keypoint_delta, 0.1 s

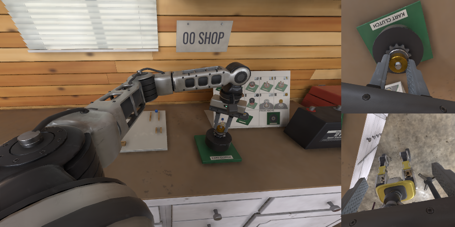R 285 13 15, 0 100 0, 64 0 -77, 110. L 199 320 396, -1 100 1, -87 -1 50, 29. Base. Head 50 33. Camera 446, 0 54 84, 100 0 0

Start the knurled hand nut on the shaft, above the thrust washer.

R500500500 L500500500521500506479500490 B500500500
